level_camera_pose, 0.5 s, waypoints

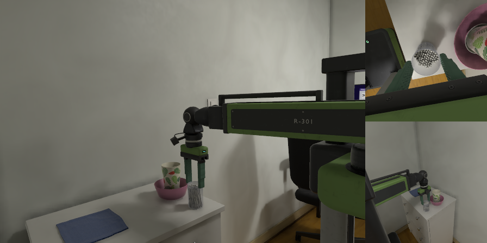R 34 327 893, -1 100 0, -62 0 78, 61. Camera 426, 0 10 100, 100 4 0
R508582473499600500438500578061

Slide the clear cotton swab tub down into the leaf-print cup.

R509552473500600500438500578056
